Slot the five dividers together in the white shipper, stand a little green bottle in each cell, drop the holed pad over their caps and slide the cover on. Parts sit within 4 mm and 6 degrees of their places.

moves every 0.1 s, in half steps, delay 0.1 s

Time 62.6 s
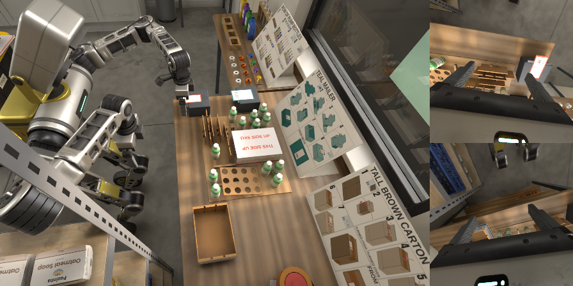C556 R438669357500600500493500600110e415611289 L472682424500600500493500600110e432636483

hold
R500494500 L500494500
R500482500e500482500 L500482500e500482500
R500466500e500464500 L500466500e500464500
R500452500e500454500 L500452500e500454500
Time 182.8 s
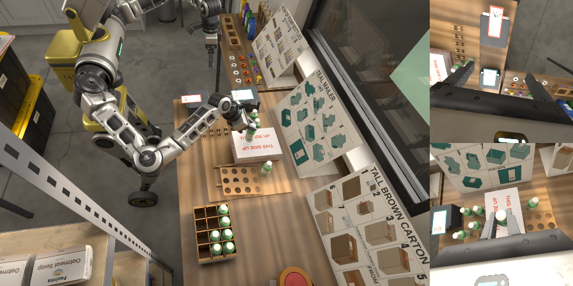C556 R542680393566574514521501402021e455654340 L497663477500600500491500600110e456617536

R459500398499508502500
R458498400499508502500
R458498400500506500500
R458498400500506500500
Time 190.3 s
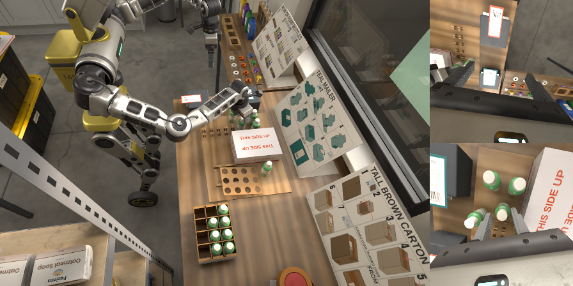C556 R538709429522597514554500416041e472657373 L497663478500600500491500600110e456617536

R500506500
hold
hold
R500498500501500498474
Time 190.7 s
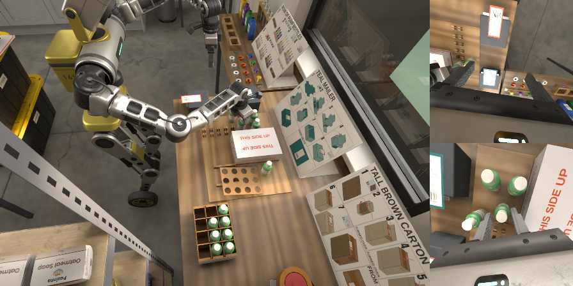C556 R538711429522597514554500416041e472658374 L497663478500600500491500600110e456617536

hold
hold
hold
hold
R500492500500500500493
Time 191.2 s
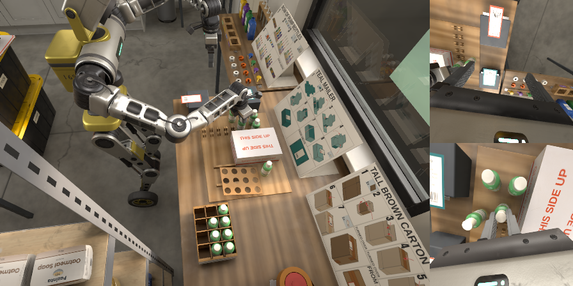C556 R538711429522596514554500416021e472658373 L497663478500600500491500600110e456617536

R500480500500500500504
R500462500
R500448500
R500442500
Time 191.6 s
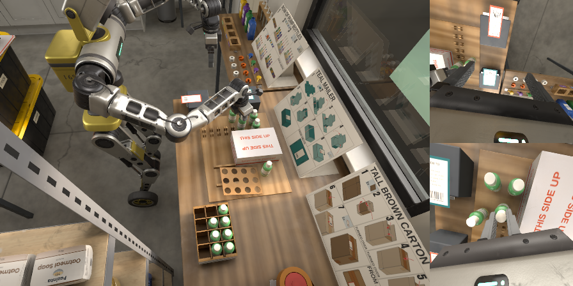C556 R538705429523596514554500416021e472656373 L497663478500600500491500600110e456617536

R499440495499502502500
R490440470499510502500
R480446441500518500500
R471466417500522500500
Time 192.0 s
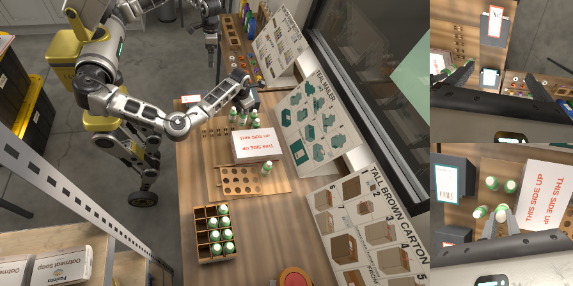C556 R537692425523597513549500413021e473650370 L497663478500600500491500600110e456617536

R468484406502522501500
R466496402502522501500
R464500401499522502500
R464500401499522502500
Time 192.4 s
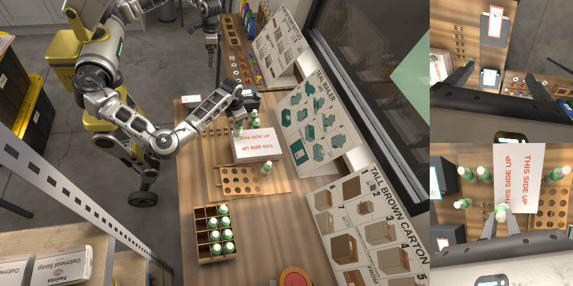C556 R529689404525596509534500406021e466650352 L497663477500600500491500600110e456617536

R466502402500522500500
R467500400500522500500
R466500402499522502500
R466500402499522502500
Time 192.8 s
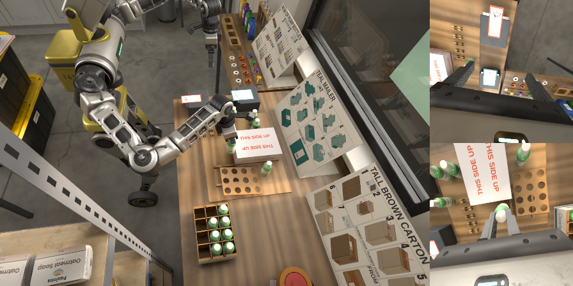C556 R522689382526596505518500402021e454649336 L497663477500600500491500600110e456617536

R466500402500522500500
R464500401500522500500
R464500401500522500500
R466500402499522502500
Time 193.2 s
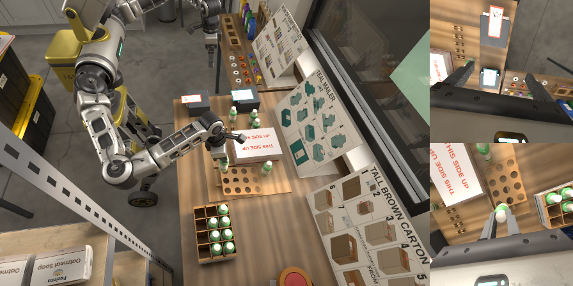C556 R514689361526596501501500400021e440645325 L497663477500600500491500600110e456617536

R466498402499522502500
R466498402500522500500
R464500401500522500500
R464500401500522500500
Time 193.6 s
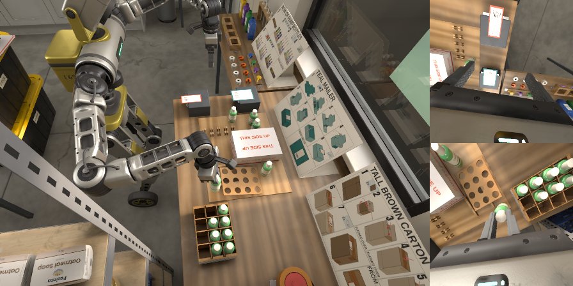C556 R506689339526597496484500401021e426640318 L497663478500600500491500600110e456617536

R466500402500522500500
R466502402500522500500
R465504407500520500500
R473510425499516502500
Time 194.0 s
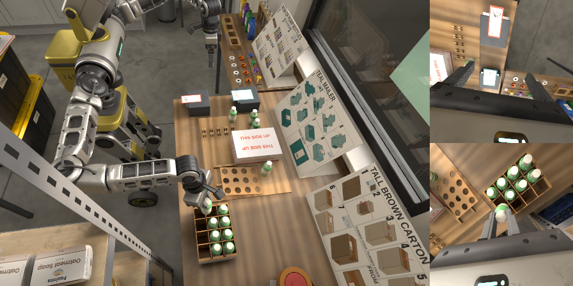C556 R498689318525597492468501405021e414633315 L497663478500600500491500600110e456617536

R480512448497512501500
R490510473498508499500
R497506489500504500500
R499504497
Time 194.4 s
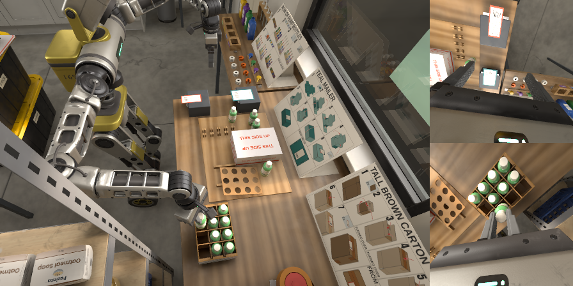C556 R495691308524596490460500408021e410630315 L497663478500600500491500600110e456617536

hold
hold
hold
R500504500
R502508501
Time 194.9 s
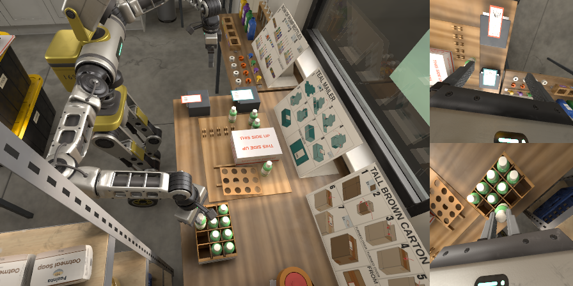C556 R495692308524597490460500408021e410630315 L497663478500600500491500600110e456617536

R502518501
R500528500
R500540500
R500548500
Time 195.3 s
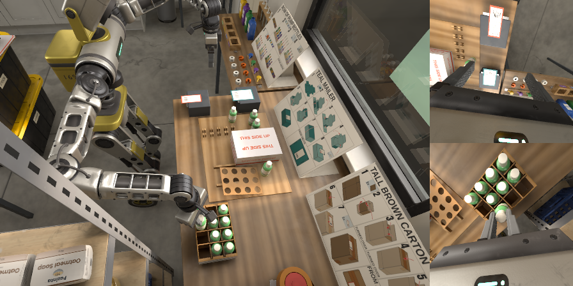C556 R495697308524597490460500408021e411631315 L497663478500600500491500600110e456617536

R500554500
R500552500
R500544500
R500534500
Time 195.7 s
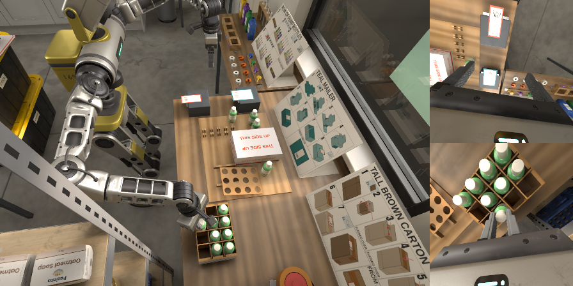C556 R495708308524597490460500408021e413633315 L497663477500600500491500600110e456617536

R500518500
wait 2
R499500502
hold
R500500500500500500510
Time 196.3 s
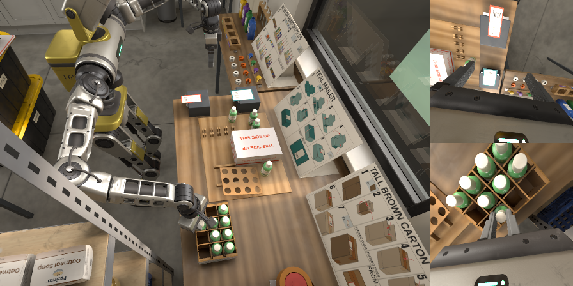C556 R495712308524597490460500408021e414635315 L497663478500600500491500600110e456617536

R500500500500500500508
hold
R500500500
R500488500
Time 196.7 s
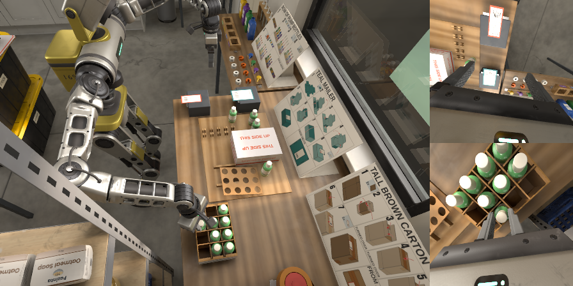C556 R495712308524597490460500408029e414635315 L497663478500600500491500600110e456617536

R500468500
R513450513499496497500
R539442535499488495503
R564450557498482492500
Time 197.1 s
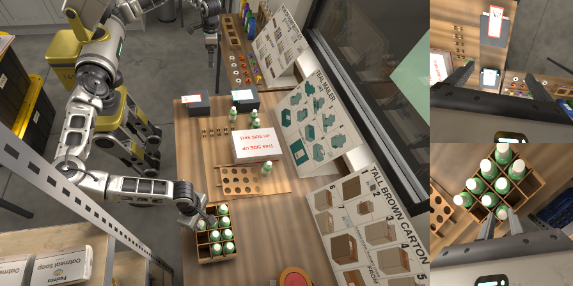C556 R496705309525596490461500408029e413633315 L497663477500600500491500600110e456617536

R577472570496480491500
R583488576496480491500
R584494577498480492500e574534524
R584494577498482492503
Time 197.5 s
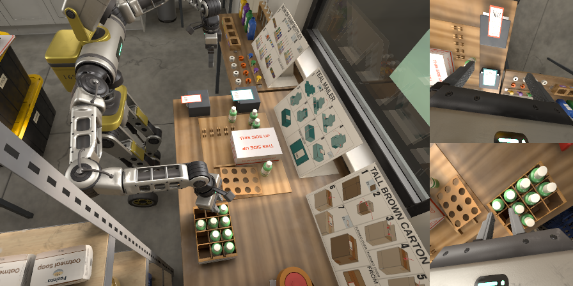C556 R512698323532594492475500403032e423640317 L497663478500600500491500600110e456617536

R586492578499482490500
R583496578499480490500
R583496576499480490500
R584494577499482490503
